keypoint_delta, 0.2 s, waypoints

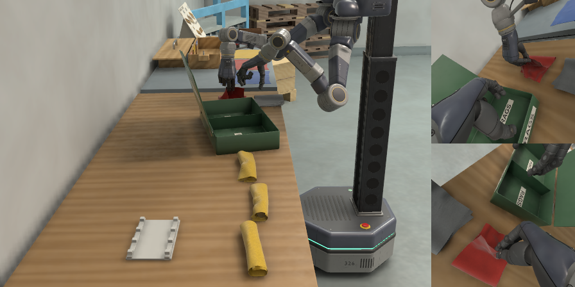R 46 625 2156, -2 93 38, -5 38 -92, 0, tips 16 43 125, 25 48 125, 7 49 127, -10 43 56, -22 41 51. L 128 555 1958, -7 100 5, 85 9 -51, 64, tips 15 -7 125, 24 -86 125, 6 -86 125, -10 -40 66, -22 -39 59. Base. Camera 1542, -1 38 92, 100 4 0

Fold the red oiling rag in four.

R500506496t504537480i493484492m497481488r500500500l500500500 L499500499496500503504501499t500500500i500500500m500500500r500500500l500500500 B501500500
